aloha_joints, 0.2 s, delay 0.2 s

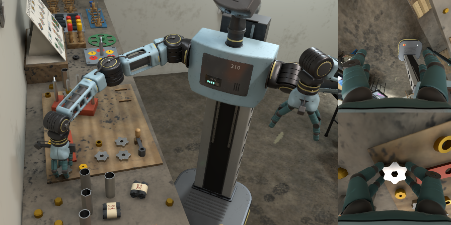R joints 76 45 -85 44 -93 79 -26, 578 -444 28, 0 0 -100, -91 -41 0, 43, tips 18 -29 131, 19 30 131, -19 32 131, -19 -31 131. L joints 139 66 -104 109 -61 112 -44, 376 294 364, 0 0 -100, 0 -100 0, 112, tips 19 66 131, 19 -66 131, -19 -66 131, -19 66 131. Torso joints 641. Base. Camera 1368 267 1051, -75 -29 -59, -40 91 6
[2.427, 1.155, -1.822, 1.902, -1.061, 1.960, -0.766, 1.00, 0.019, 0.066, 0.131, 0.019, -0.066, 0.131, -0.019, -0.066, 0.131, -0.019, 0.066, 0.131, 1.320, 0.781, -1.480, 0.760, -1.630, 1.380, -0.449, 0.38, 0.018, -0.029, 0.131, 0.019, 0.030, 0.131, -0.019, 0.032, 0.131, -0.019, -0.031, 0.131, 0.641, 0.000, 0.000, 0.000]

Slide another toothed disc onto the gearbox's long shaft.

[2.428, 1.156, -1.821, 1.903, -1.060, 1.961, -0.765, 1.00, 0.019, 0.066, 0.131, 0.019, -0.066, 0.131, -0.019, -0.066, 0.131, -0.019, 0.066, 0.131, 1.349, 0.835, -1.478, 0.846, -1.635, 1.416, -0.416, 0.21, 0.018, -0.014, 0.127, 0.019, 0.006, 0.124, -0.019, 0.005, 0.124, -0.019, -0.006, 0.124, 0.641, 0.000, 0.000, 0.000]
